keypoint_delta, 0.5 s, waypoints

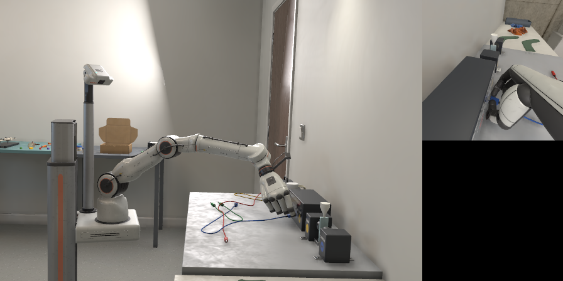R 347 472 1687, 48 88 3, -5 6 -100, 2, tips 22 50 155, 25 83 158, 9 64 90, -14 61 80, -31 59 72. Base. Camera 507, 0 11 99, 100 -3 0

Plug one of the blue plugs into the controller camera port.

R507501505501501494501500503t507531481i508467477m500500500r500500500l500500500 B500500500
